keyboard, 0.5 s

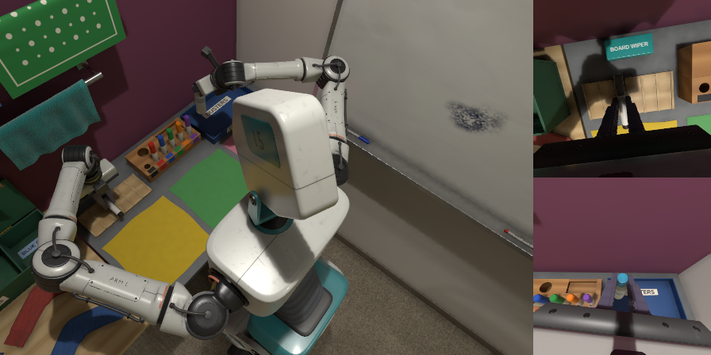R -164 844 883, -48 71 51, 73 0 68, 23. L -428 1003 504, -3 100 2, 63 0 78, 17. Base. Camera 1799, 7 85 53, 100 -8 0

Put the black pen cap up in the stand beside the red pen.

R> x23 L> d26 r70 s16 i9 e1 j11 x17
